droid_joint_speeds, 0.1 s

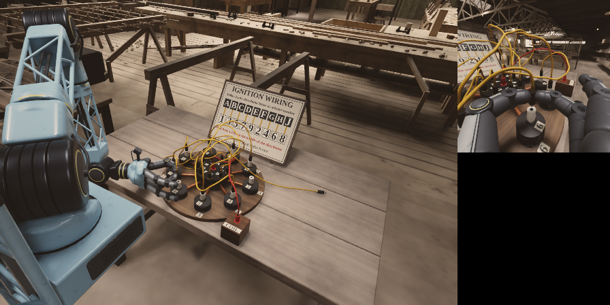R joints -49 67 -6 126 -72 81 -80, 495 40 985, 46 -89 -1, -89 -46 0, 5, tips 0 -17 157, 30 94 176, 0 11 160, -30 97 176. Torso joints 646. Base. Camera -121 -454 1621, 75 35 -56, 46 -88 6

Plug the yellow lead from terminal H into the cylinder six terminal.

[0.02, 0.04, -0.02, -0.02, -0.02, -0.02, 0.02, 1.00, 0.000, 0.000, 0.000, 0.000, 0.000, 0.000, 0.000, 0.000, 0.000, 0.000, 0.000, 0.000, 0.001, 0.000, 0.000, 0.00]
